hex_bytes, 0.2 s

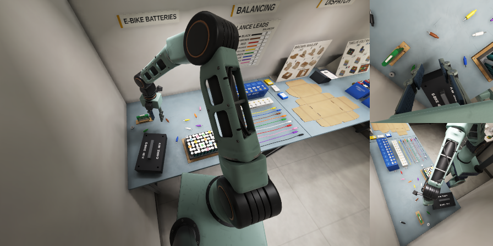R -171 620 458, 1 100 0, 98 -1 -19, 45. Base. Camera 751, 0 83 56, 100 0 0

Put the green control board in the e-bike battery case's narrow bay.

8E0599809805802599AC5800800800
